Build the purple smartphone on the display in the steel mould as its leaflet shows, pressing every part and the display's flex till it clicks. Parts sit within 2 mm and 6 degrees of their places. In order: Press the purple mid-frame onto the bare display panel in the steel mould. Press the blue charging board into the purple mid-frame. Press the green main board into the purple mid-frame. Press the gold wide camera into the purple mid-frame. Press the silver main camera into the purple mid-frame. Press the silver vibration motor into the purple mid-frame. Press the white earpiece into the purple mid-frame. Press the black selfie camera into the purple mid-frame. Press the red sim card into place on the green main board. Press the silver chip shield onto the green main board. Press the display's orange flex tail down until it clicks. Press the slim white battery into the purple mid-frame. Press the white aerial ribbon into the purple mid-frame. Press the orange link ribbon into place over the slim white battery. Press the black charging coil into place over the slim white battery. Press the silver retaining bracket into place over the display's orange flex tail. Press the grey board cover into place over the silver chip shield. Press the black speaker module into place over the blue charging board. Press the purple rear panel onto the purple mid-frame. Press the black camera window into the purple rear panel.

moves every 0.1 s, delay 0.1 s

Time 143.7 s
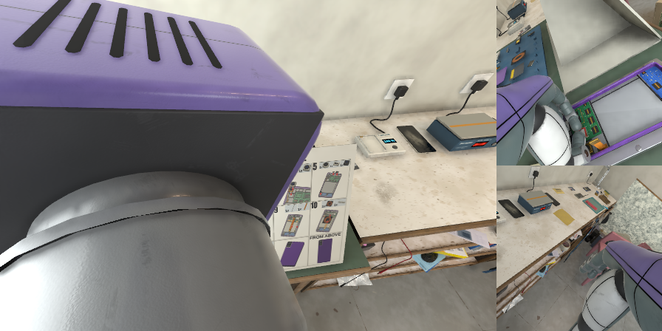C549 R575533254500600500594500534096t515488623i521606624m504606625r487607622e588504182 L426632313494599491402493481000t518463606i519445607m506456574r490459566e450536346 E570550

L500500500t500500501i500498501
hold
hold
hold
hold
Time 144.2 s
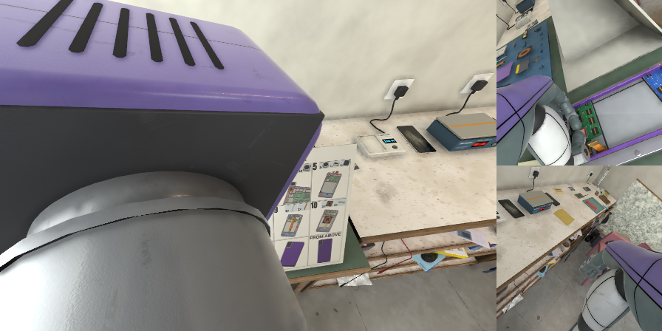C549 R575533254500600500594500534096t515488623i521606624m504606625r487607622e588504182 L426631313495599490403493476000t518462606i519444608m506457574r490459566e449537346 E570550

L500501500500496500500
L500501500500493500500
L500500500
hold
hold
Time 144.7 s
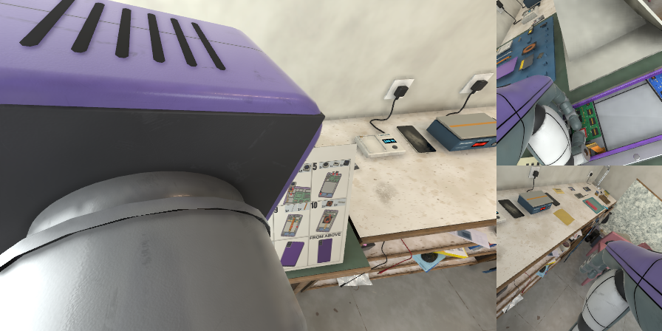C549 R575533254500600500594500534096t515488623i521606624m504606625r487607622e588504182 L426632313496599490405493470000t518462606i519444608m506457574r490459566e449537345 E570550

L500483500
L500468500
L500468500
L500475500499499499500
L500487500
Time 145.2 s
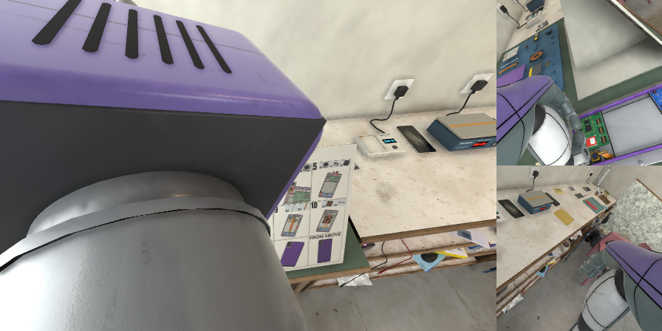C549 R575533254500600500594500534096t515488623i521606624m504606625r487607622e588504182 L426621313495599490405493470000t518462606i519444608m506457574r490459566e451530347 E570550

L500496500
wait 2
L500500500t500501501i499498502
Lt500509509i497489511
Lt500524517i496470517
Lt500538517i496458513
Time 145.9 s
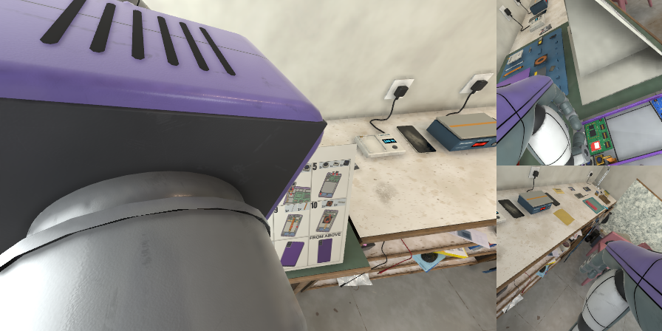C549 R575533254500600500594500534096t515488623i521606624m504606625r487607622e588504182 L426618313496599489405493469000t518464609i518441612m506457574r490459566e451527347 E570550

Lt499537509i499464504
Lt499525501i501481499
Lt498513498i501493499
Lt498507498i500497499
hold
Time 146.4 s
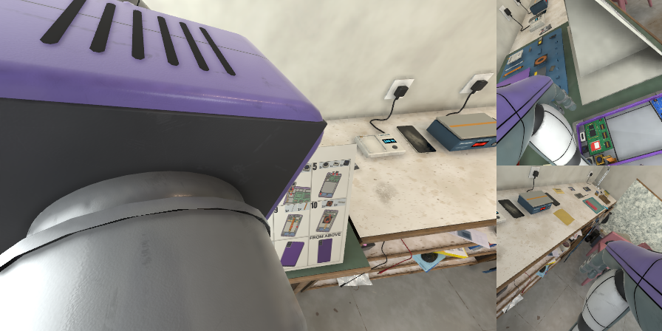C549 R575533254500600500594500534096t515488623i521606624m504606625r487607622e588504182 L426618313496599489405493469067t517508624i515396624m506457574r490459566e451528347 E570550

Lt499500500i500501500
L502499501t500494501i500504501
L506497503t500488501i500509500
L512496506500502500500t500488501i500509500
L518497508499504500500t500488500i500506499
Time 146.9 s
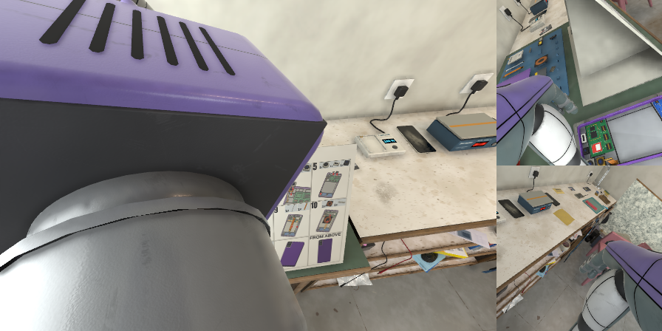C549 R575533254500600500594500534096t515488623i521606624m504606625r487607622e588504182 L427617313496599489405493469061t515506624i515404627m506457574r490459566e452526347 E570550

L521498510499505499500t500488500i500507499
L523499511499506499500t500488500i500510500
L522499511498506499500t500488500i500511500
L523499511498507498500t500489500i500512500
L522500511498507498500t500491500i500512500
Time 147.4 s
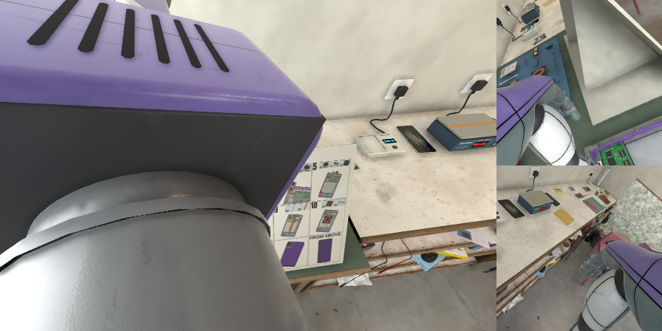C549 R575533254500600500594500534096t515488623i521606624m504606625r487607622e588504182 L438616319496599488403494479035t515488625i515418626m506457574r490459566e457514347 E570550

L523500511498506499500t500491500i500513500
L523500511498506499500t500491500i501513500
L522500511498507499500t500490500i500506500
L522500511499507499500t500496500
L522500511499506499500t500498499i500505499m500500499r500500499
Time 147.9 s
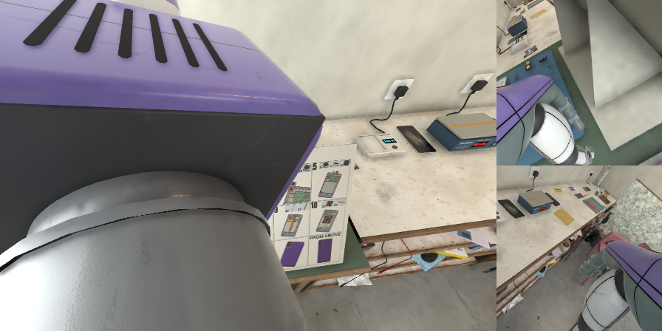C549 R575533254500600500594500534096t515488623i521606624m504606625r487607622e588504182 L451616325497599485400495492012t515474625i516436626m506457574r490459566e461505346 E570550

L522500511498506499500t500498500i500503500m500499500r500501500
L522500511498506499500t500498499i500503499
L522500511498506499500t500497499i500502499m500500499r500500499
L522499511498507499500t500499500i500500499m500500501r500499500
L523500511498507499500t500498500i500502500m500500499r500499499
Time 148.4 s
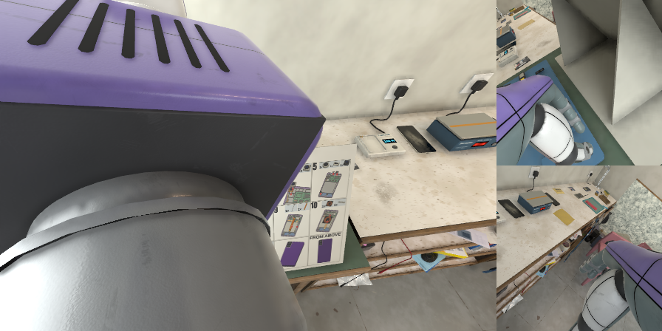C549 R575533254500600500594500534096t515488623i521606624m504606625r487607622e588504182 L463616331496598482400497504006t515469624i516440625m506456574r490460566e465501346 E570550

L523500511499506499500m500500498r500500498
L522500511499506500500m500500497
L523500511498506500500i500498501m500500501r500501501
L523501511498506499500r500500502
L522502511498507499500
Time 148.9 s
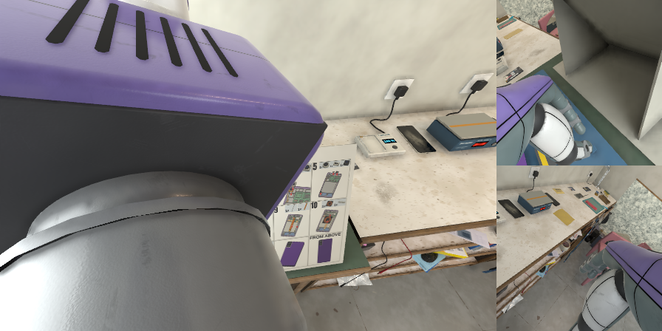C549 R575533254500600500594500534096t515488623i521606624m504606625r487607622e588504182 L476616336494598479401498517004t516468624i516441625m507456572r490460564e469499346 E570550

L522505511498507499500
L520509510498506500500e508510505
L517514508498506500500e506514506
L511518505499505499500e502520507
L505517503499503499500e497517505
